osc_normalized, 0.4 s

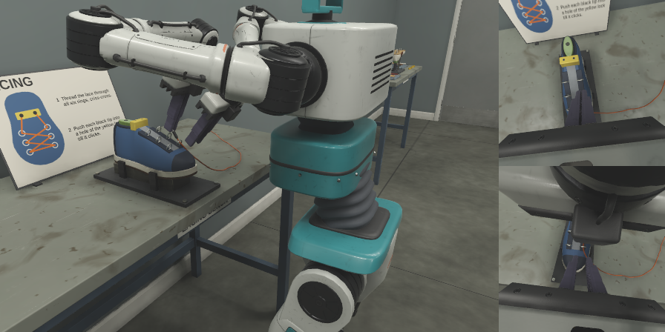R 370 64 999, 65 -1 -76, -3 -100 -1, 20. L 449 63 1024, 44 -1 -90, -2 -100 0, 2. Base. Camera -227 812 1301, 46 -81 -37, -86 -50 1

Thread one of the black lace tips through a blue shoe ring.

[0.026, 0.005, 0.022, -0.002, -0.007, 0.000, 0.69, 0.102, -0.004, 0.198, -0.005, -0.061, 0.000, 1.00, 0.000, 0.000, 0.000]
